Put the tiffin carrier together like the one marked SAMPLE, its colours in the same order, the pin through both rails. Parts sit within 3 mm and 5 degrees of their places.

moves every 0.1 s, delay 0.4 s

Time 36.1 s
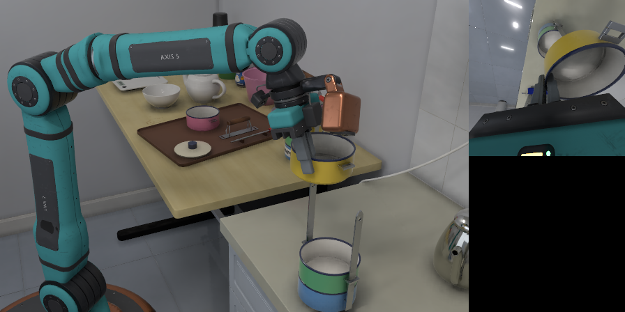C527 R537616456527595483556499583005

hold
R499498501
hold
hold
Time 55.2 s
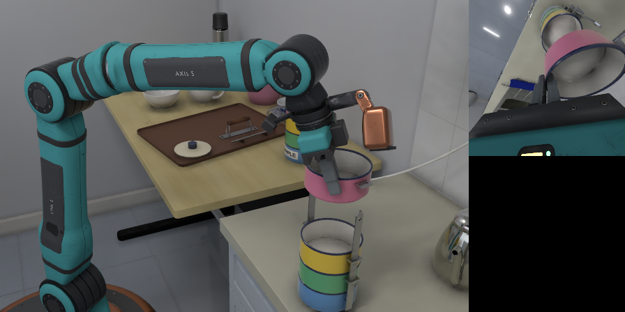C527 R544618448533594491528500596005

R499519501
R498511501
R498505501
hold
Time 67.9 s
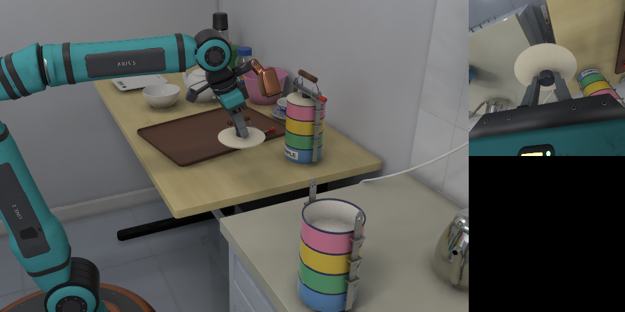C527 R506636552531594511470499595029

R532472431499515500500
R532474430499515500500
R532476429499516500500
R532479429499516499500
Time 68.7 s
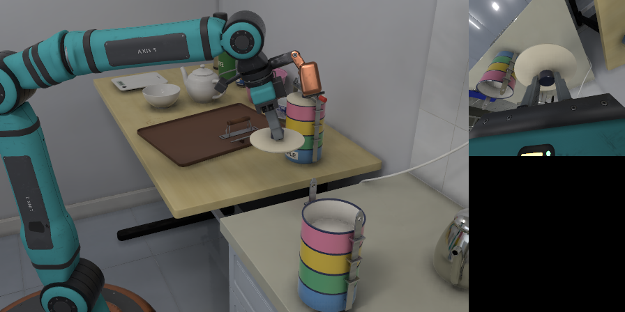C527 R525620511532595501501499600029

R532499427499515500500
R530505431499515500500
R528509437499514500500
R522510450499511499500
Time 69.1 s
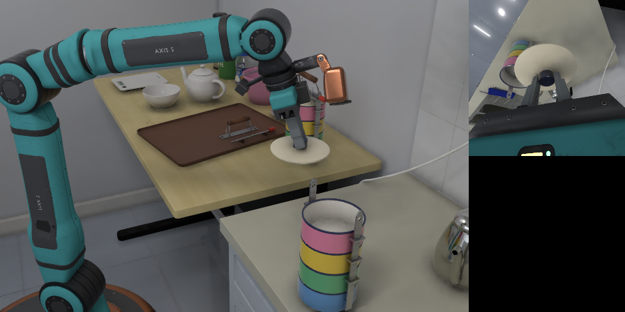C527 R535615489532595496517499599029

R516509464499508499500
R509505478
hold
R501500496499501500500
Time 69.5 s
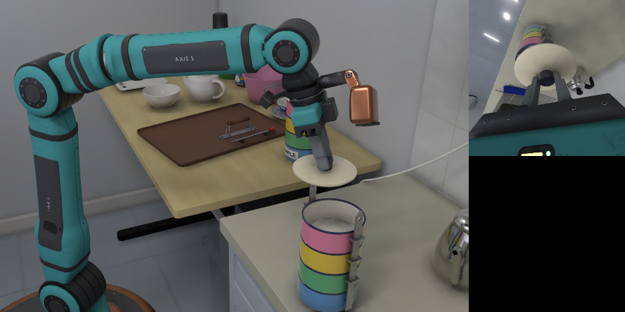C527 R544617469531595491532499595029

hold
hold
hold
hold
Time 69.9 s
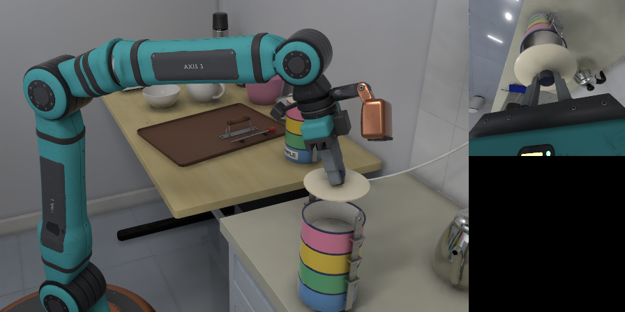C527 R548619461531594488537499593029

hold
R498498502
R498498503
hold
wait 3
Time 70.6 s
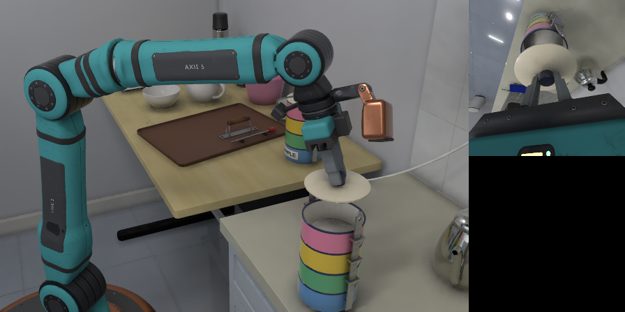C527 R548619461530594488537500593029

R498508501
R498518500
R498530500
R499535500
R498533501
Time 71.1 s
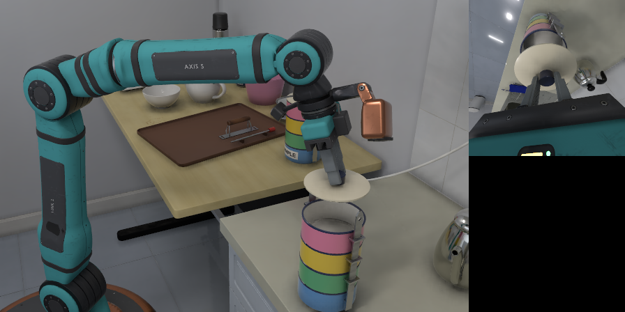C527 R548619462530594488537500593029

R498528501
R498520501
R499514501
R499508501
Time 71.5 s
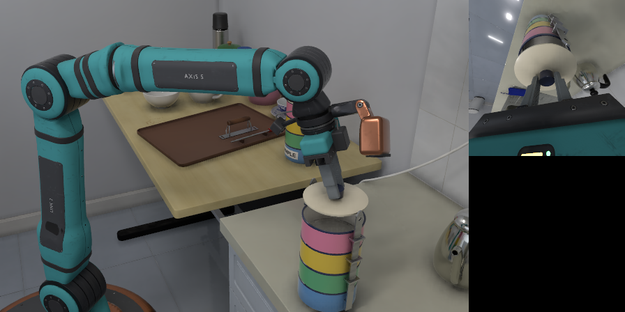C527 R548630461530595488537500593029

hold
hold
hold
R499499501500500500515
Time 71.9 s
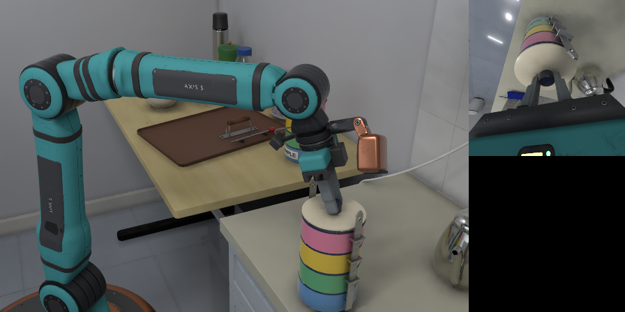C527 R548635461530594488537500593029

hold
hold
hold
hold
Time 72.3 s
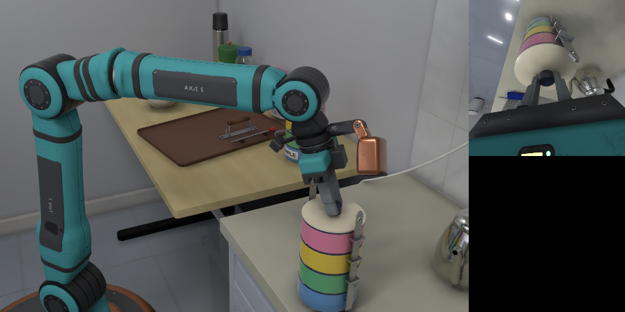C527 R548636461530594488537500593032

hold
R494484502
R489469506
R482456517500499500500
R478453531501497500500
R478466549501495500500
R479482564502492500500
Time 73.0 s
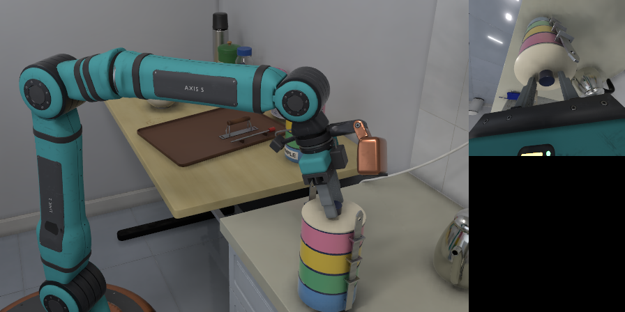C527 R548636461530595488537500593044

R480498573502491500500
R482507576502490499500
R482511577502489499500
R483514577502489499500
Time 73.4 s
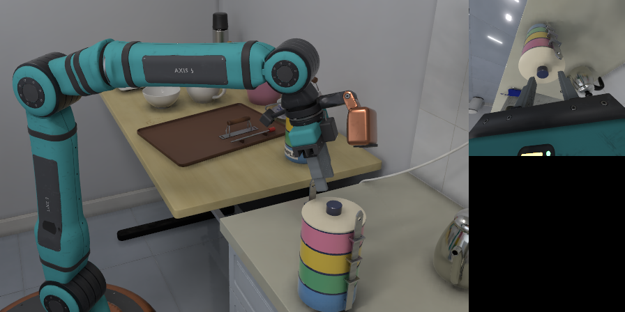C527 R542622471531595489534499594044

R483515578502489500500
R483517577503489500500
R483517577503489500500
R483517577503490500500
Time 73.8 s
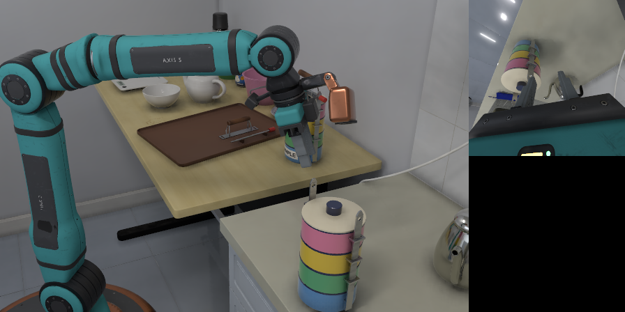C527 R536624493532595494524498597044

R484518577503490500500
R483518577503489500500
R483519577503489500500
R483518576503489500500
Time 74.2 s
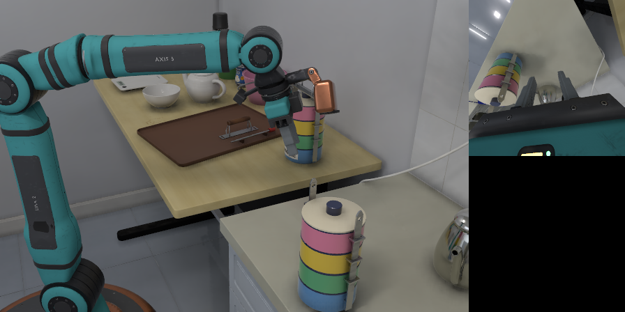C527 R532629514532595499514496599044

R483518577503489500500
R484518576502489501500
R484519577502489501500
R484519577503489501500
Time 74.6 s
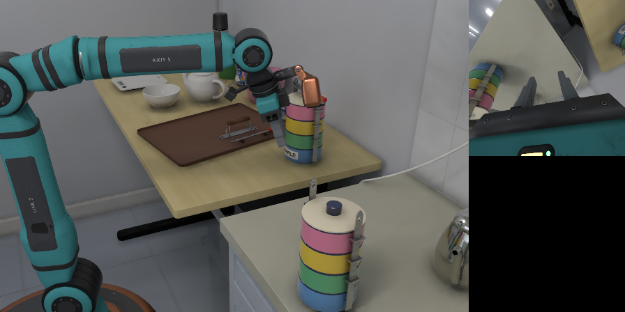C527 R528634537532595504504494600044

R483518577503490500500
R483518576503490500500
R483518576503490500500
R483518576503489501500
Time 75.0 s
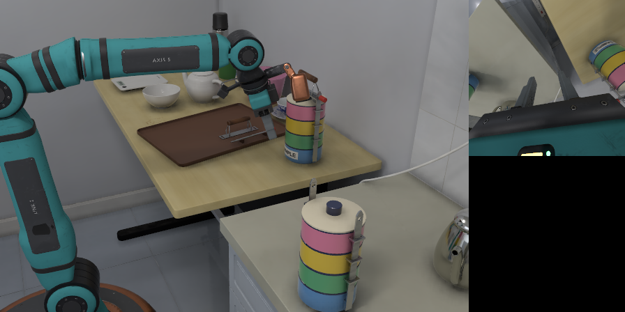C527 R523640560531595509492493599044

R483518577503489501500
R483519577503489501500
R483519577503489501500
R484518576503489501500
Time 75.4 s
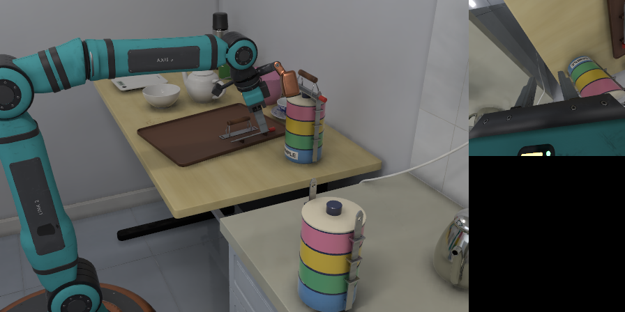C527 R517646586529594515481490598044

R484518576502489501500
R483518576502489501500
R483519577502489501500
R483519577503490501500
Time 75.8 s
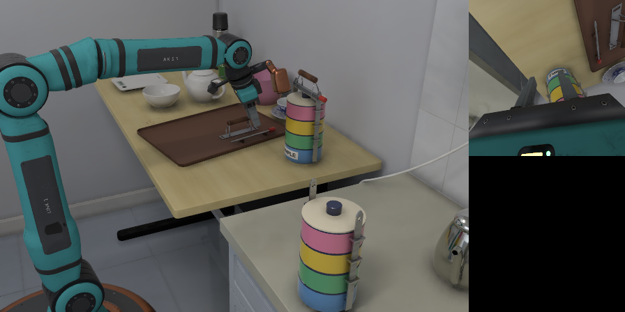C527 R513651606527594520471488595044

R483519577503490501500
R483518576503490501500
R484517571502490502500
R485516566502490502500
